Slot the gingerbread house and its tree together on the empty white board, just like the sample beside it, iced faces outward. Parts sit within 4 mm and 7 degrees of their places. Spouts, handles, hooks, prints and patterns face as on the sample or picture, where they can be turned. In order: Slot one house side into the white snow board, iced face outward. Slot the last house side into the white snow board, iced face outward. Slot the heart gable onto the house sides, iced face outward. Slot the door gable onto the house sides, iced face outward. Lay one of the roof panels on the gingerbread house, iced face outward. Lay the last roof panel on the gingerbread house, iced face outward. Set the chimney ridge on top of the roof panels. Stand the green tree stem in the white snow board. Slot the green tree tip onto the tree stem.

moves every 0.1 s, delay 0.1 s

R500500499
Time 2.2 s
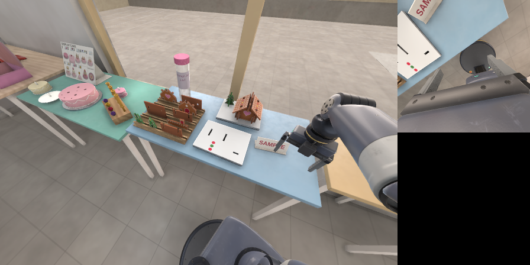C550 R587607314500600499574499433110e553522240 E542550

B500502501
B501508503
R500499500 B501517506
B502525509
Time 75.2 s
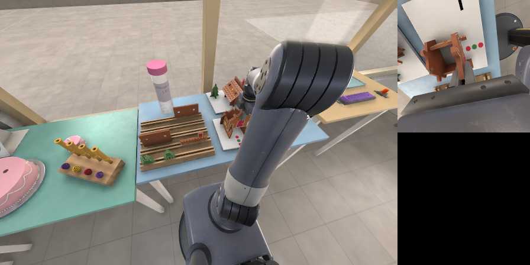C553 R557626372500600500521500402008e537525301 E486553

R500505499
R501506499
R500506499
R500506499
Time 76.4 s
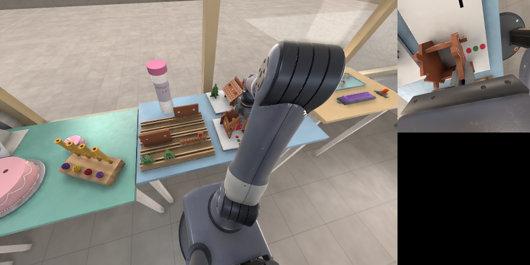C553 R557633372501600500521500402008e538526305 E486553

R500506499
R500506499
R500506499
R500507499
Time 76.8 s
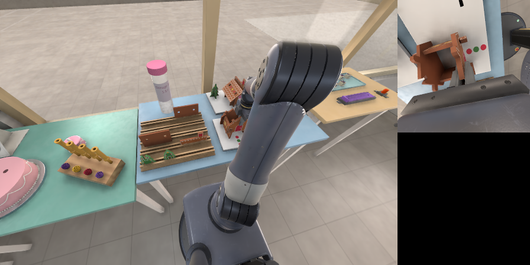C553 R557635372501600500521500402008e539527306 E486553

R500506499
R500506500
R500506500
R499506500
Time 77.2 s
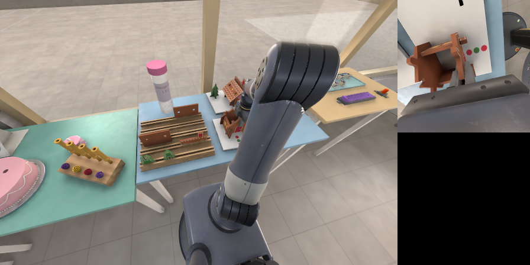C553 R557638372501600500521500402008e539528307 E486553

R499506499
R500506499
R500506499
R500506500
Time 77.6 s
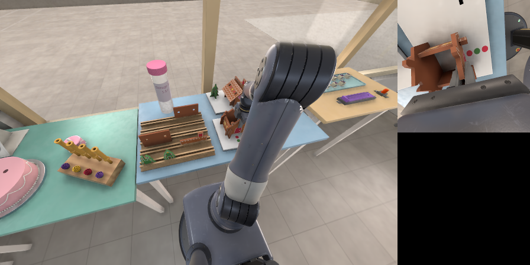C553 R557641372501600500521500402008e539528309 E486553

R499506500
R499506499
R499506499
hold
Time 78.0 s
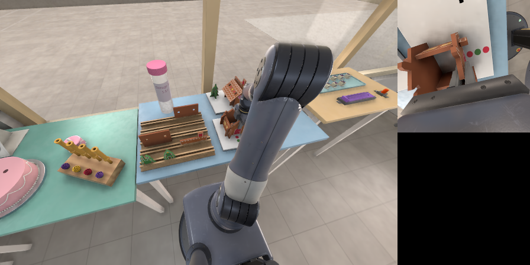C553 R557643372501600500521500402008e540529310 E486553

hold
R500499500
hold
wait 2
R500500500500500500519
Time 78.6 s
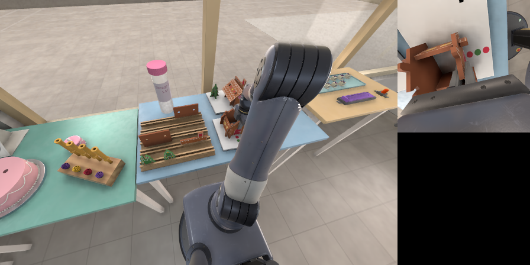C553 R557643372501600500521500402008e540529310 E486553

hold
hold
hold
R500499499500500500511
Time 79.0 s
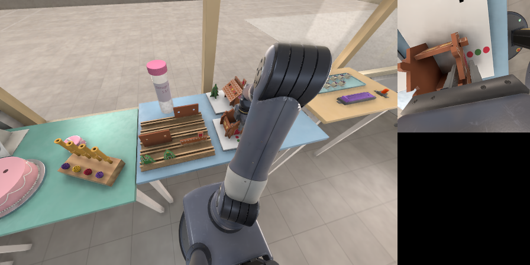C553 R557643372501600500521500402032e540529310 E486553

R500495499
R500488499
R500475499
R499464499
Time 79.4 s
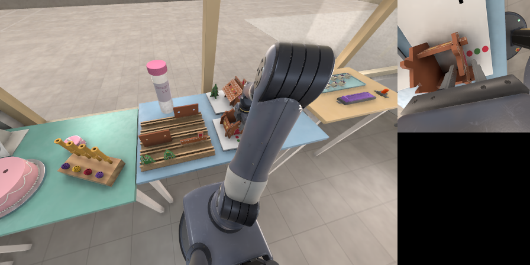C553 R557637372501600500521499402038e539527307 E486553

R498462499
R495467499
R485480498
R474492496
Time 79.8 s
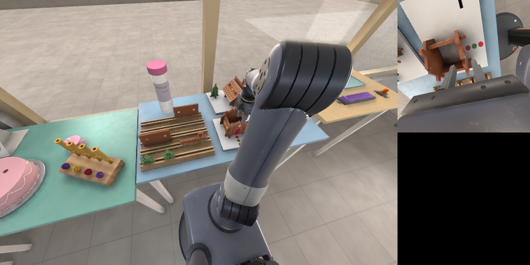C553 R553624372501600500521500402038e536525300 E486553

R461498494500499500500
R451499493
R446500492
R445500492
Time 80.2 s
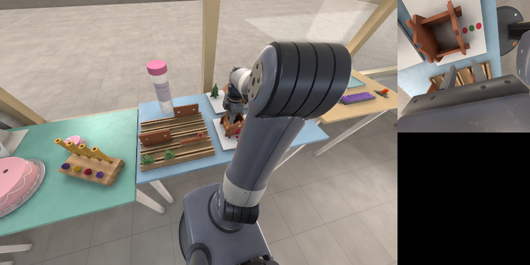C553 R534624369501600500522500402038e531523295 E486553

R445500492500499501500
R445500492
R444500492
R444500492500499501500
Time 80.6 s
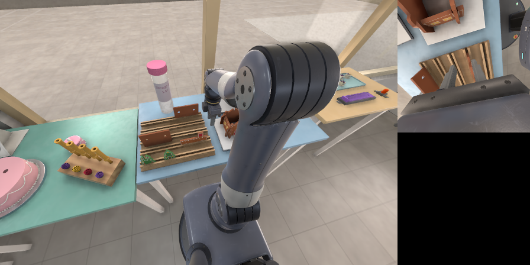C553 R507624366501600500523500403038e526523294 E486553

R444500492
R444500493
R443500493
R444500492500499501500
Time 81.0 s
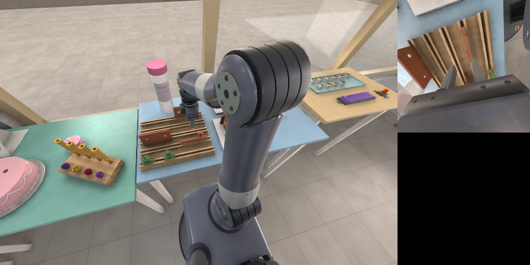C553 R486624363501600500523500403038e519524296 E486553

R444500492
R445499493
R445499493500499500500
R445500492
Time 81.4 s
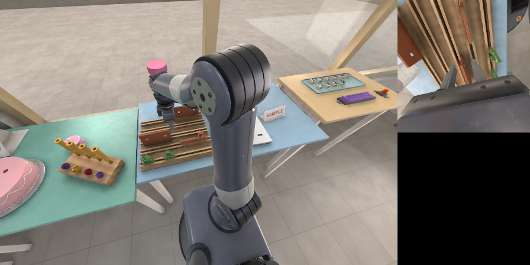C553 R461624360501600500525500403038e509527300 E486553

R445500492500499501500
R447500493
R456503494
R466508495
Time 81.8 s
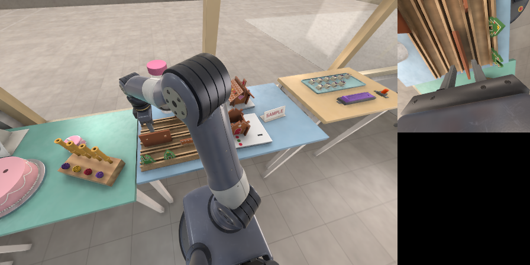C553 R437625356501600500526500403038e497533304 E486553

R480512497
R492514499
R499510500
R501504499
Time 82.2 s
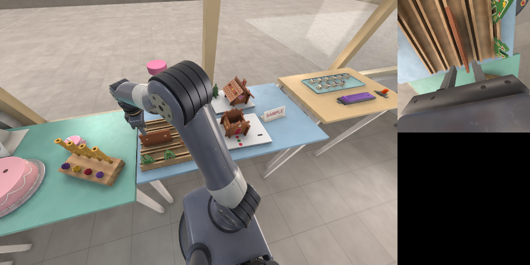C553 R433630356501600500526500403038e492536306 E486553

hold
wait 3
R502499500
R503499500
hold
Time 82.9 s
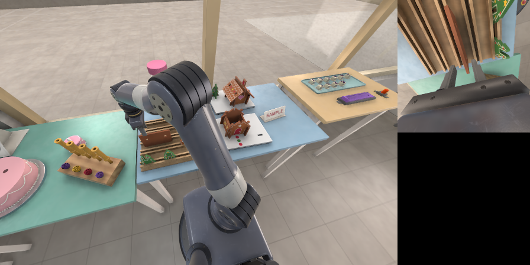C553 R433630356501600500526500403038e492536306 E486553

hold
hold
R505502500500499500484
R508507501
R508515501
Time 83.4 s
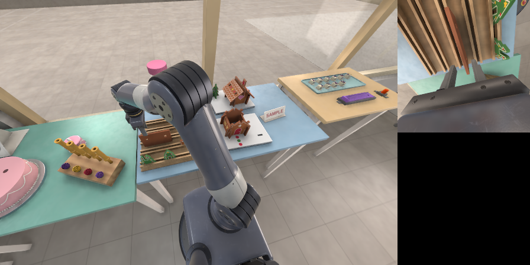C553 R435631356501600500526500404025e493535306 E486553

R505521500
R502517500
R502511500
R502504500
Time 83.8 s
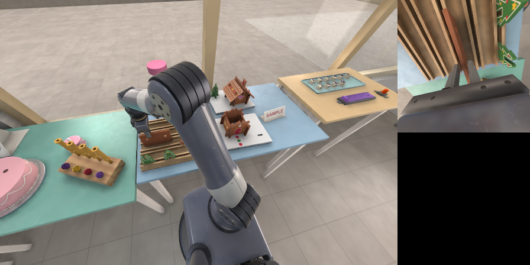C553 R436638356501600500527500404022e491537308 E486553

R501501499
hold
R501499500500500501485
hold
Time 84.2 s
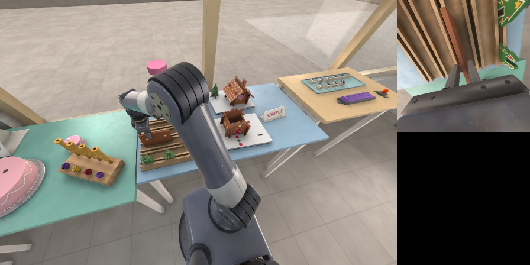C553 R436639356500600500527500404017e491537308 E486553

R502499500500500500500
hold
R501499499500500500497
hold
hold
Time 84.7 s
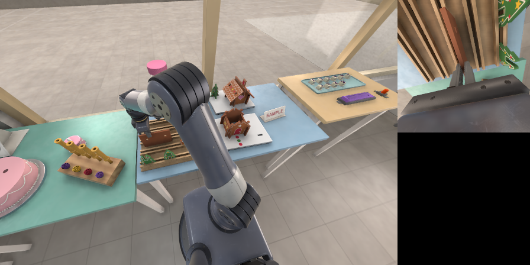C553 R436639356500600500526500404007e491537308 E486553

hold
R501493500
R502485500
R503472500
R505462500501499500500
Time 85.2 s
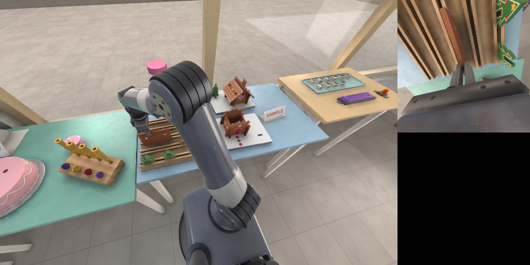C553 R436631356500600500527500404007e493535306 E486553

R514456502503495501500
R525457504504491502500
R536466507506487502500
R542478509508484503500
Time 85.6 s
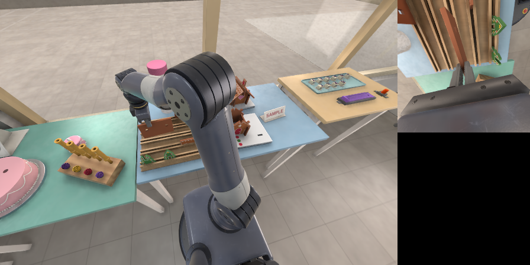C553 R448615359496600508541509409007e504528299 E486553

R544489510509483504500
R545496509508483505500
R544499509508483505500
R544499509508483505500
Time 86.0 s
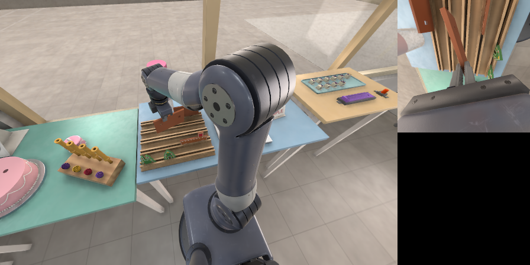C553 R466613363485597518561523424007e518523290 E486553

R543499509507483506500
R544498509507483507500
R544498509507483507500
R543498508506483507500
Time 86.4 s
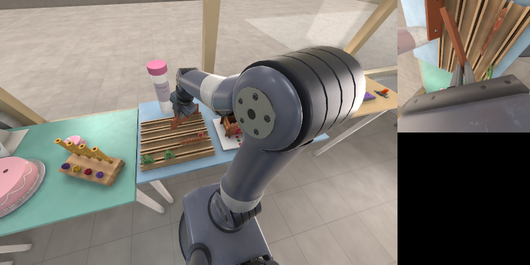C553 R483613366472594521573535442007e527521283 E486553

R542499508506483507500
R543499508506482507500
R544499507505482508500
R543499507504483508500
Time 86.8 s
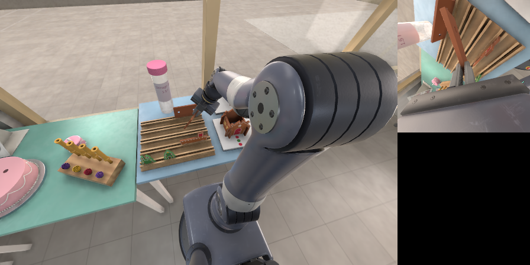C553 R504612370453587518580550468007e530521284 E486553

R542498507503483508500
R542498507503482508500
R543499506502482509500
R543499505501483509500
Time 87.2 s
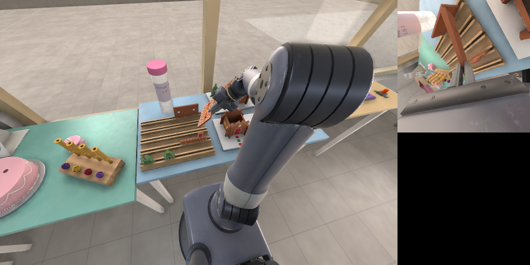C553 R520612372440580508579560488007e536524296 E486553

R543499505501483509500
R543500505501483508500
R541507505500484508500
R536514504499486508500
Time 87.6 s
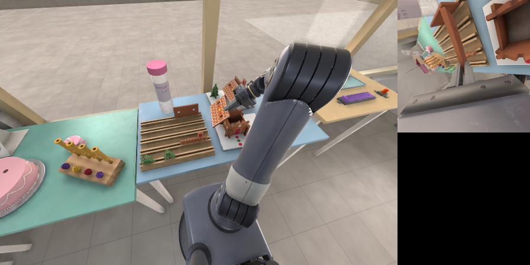C553 R538613375430571493571570507007e548531311 E486553

R526521502499490506500
R515524501499495503500
R505517500500498500500
R501509500
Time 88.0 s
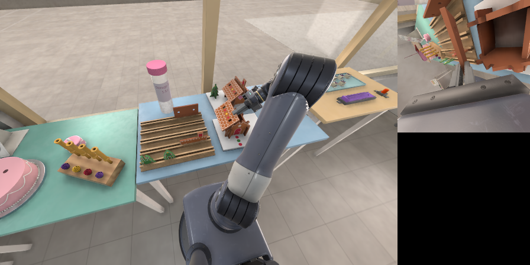C553 R546622375427567485566574513007e555538320 E486553

hold
R499500499500500500500
hold
hold
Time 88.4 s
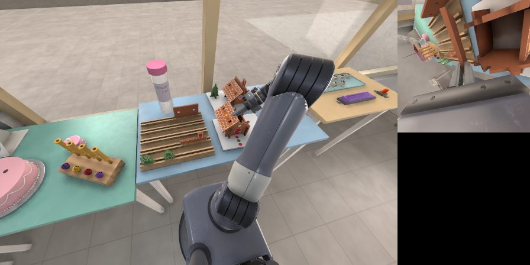C553 R545622376427567485566574513007e555538321 E486553

hold
hold
R499500499
hold
R499500499
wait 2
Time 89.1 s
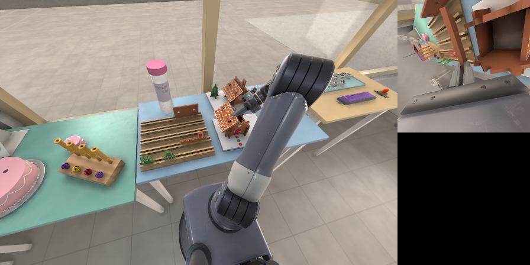C553 R545622375427567485566574513007e555538321 E486553

hold
R500500499
R500503499
R501504500
R502505500500499500500
R502504500
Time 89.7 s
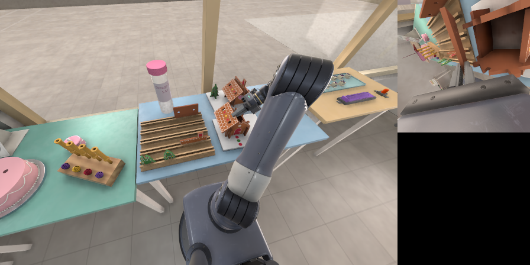C553 R546624375427567484566574513007e555539322 E486553

R502504500
R502503500
R502503500
R502503500
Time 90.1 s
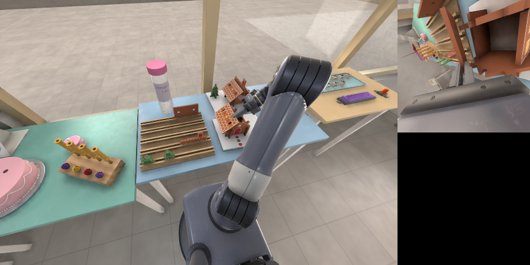C553 R547626376428567484566574514007e556539323 E486553

R503504500
R504504500
R504503500
R503503500
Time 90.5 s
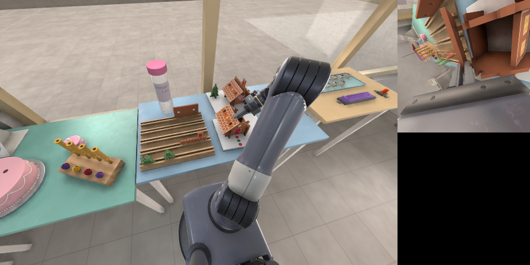C553 R548628376428567484566574514007e557541324 E486553

R503503500
R503503500
R504504500
R503504500
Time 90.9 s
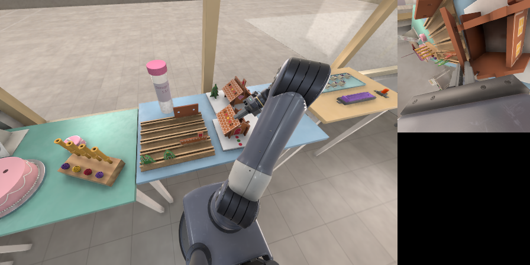C553 R549629376427567484566574514007e558542325 E486553

R503503500
R502502500500500500510
R501501499
hold
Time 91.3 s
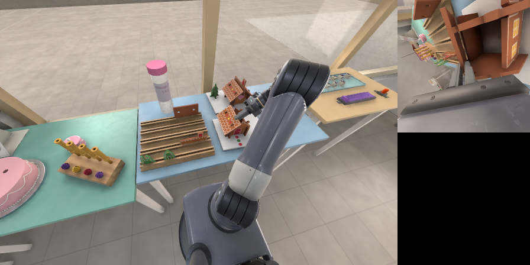C553 R550631377427567484565574514017e559543325 E486553

hold
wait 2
R502497500
R506494501
R509491501
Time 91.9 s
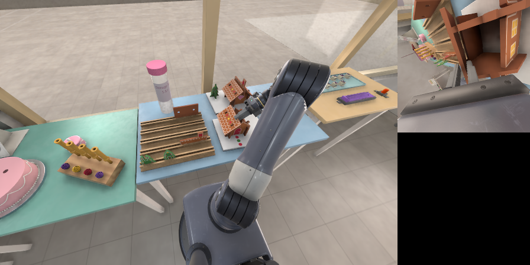C553 R552630377427567484566574514017e559543325 E486553

R510489501500500500520
R506487501
R501484501500499500500
R495476501501496498500
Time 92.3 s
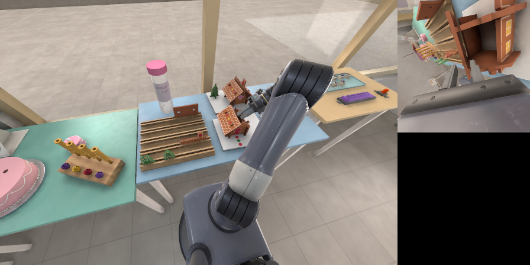C553 R554623378428567483566574514037e559542324 E486553

R490470503501493496500
R483475506502488494500
R478487508503484493500
R476496509503483492500
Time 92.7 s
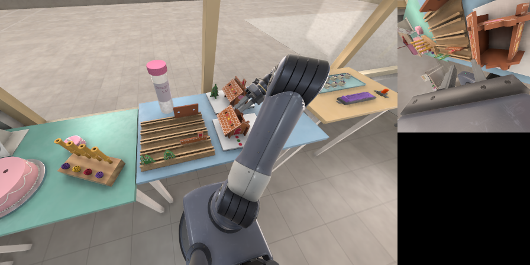C553 R548615380437573474568568527037e553539324 E486553

R476499510504483492500
R476501510505483492500
R476501510505483493500
R477501511505483493500
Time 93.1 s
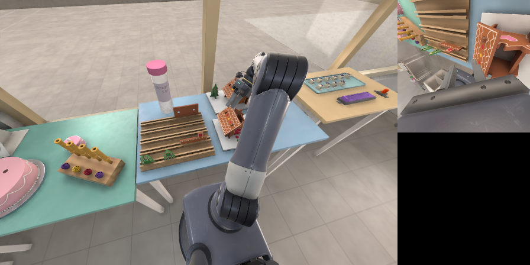C553 R538615385454582465566558549037e544540327 E486553

R477501511506483493500
R477501511507483494500
R477500512507483494500
R477501512507483494500
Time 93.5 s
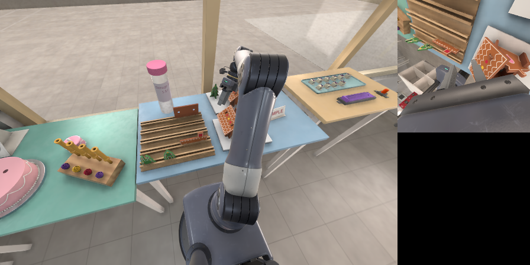C553 R526615391474590464554545572037e536541330 E486553

R476500512508483495500
R476500512508483496500
R477500512508483496500
R477501513509483497500
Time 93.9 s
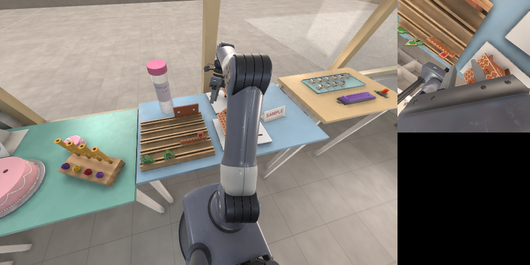C553 R517616396487594469538534586037e528542331 E486553

R476500513509483497500
R476500513509483498500
R476500514509483498500
R476500514510483499500
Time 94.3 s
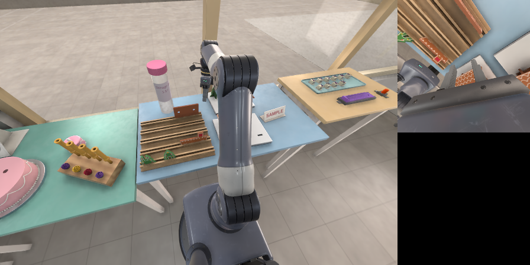C553 R507616402498598480515521597037e521542332 E486553

R474500514510483500500
R475502513509483500500
R476507513509483501500
R478517512508485501500
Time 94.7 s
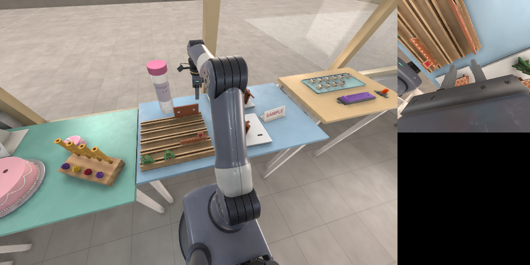C553 R494619409501600495486505599037e516543332 E486553

R481525510507487501500
R488527507505492501500
R495522503503496501500
R499513500
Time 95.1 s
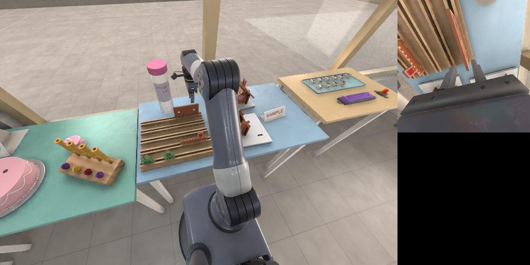C553 R490629412500600501475500597037e513546333 E486553

R500505499
hold
hold
R501499499
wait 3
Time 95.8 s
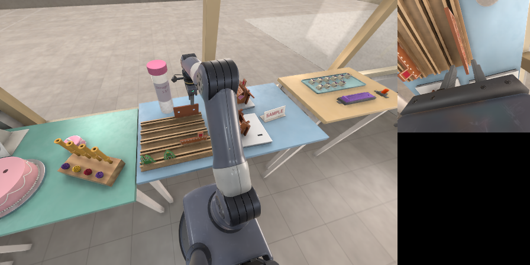C553 R490630412500600501475499597037e512546334 E486553

hold
R502498499
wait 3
R497504498499500500484
R494509498
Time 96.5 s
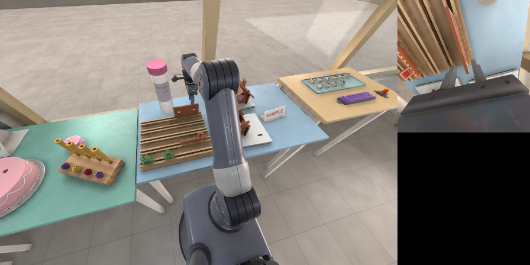C553 R489630412500600500475500597031e512546334 E486553

R494516498
R497521498
R500518499
R501511499
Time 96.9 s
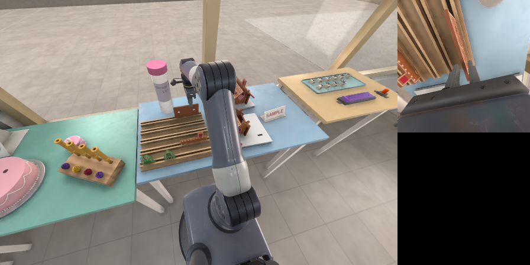C553 R488638411500600500475500597021e511549336 E486553

R501504499
hold
hold
R500499499500500500485
hold
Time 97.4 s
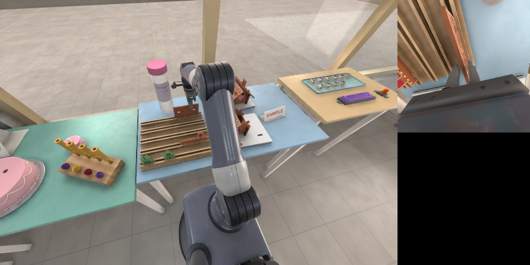C553 R488640412500600500475500597021e511549336 E486553

R501499499
hold
hold
hold
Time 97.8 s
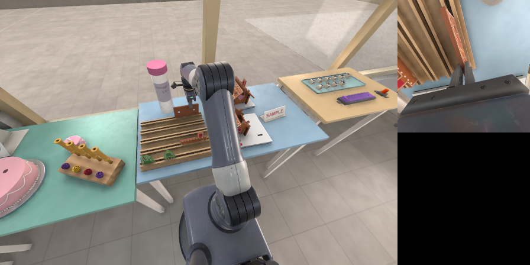C553 R488640411500600500475500597007e511549336 E486553

R501499499500500500497
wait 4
R500493499
R501485499
R501472499500501500500
R503461498501502500500
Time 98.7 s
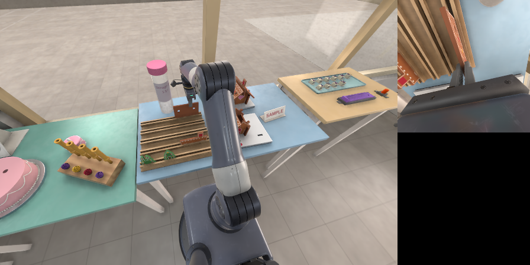C553 R488631411501600500476500597007e511547335 E486553

R509455496503505501500
R516454493504509501500
R523453491506513501500
R527454489507516501500
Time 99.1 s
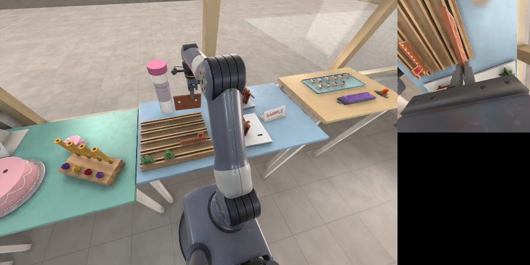C553 R495611409500600507491493599007e516538325 E486553

R529460488508518500500
R530469489508518500500
R530482489508517499500
R531493488508518498500
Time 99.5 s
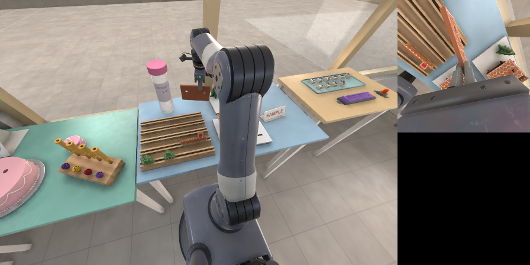C553 R506601405503598518514482597007e522530312 E486553

R531498488508518498500
R531499488508518498500
R531499489508518497500
R531499489507517496500
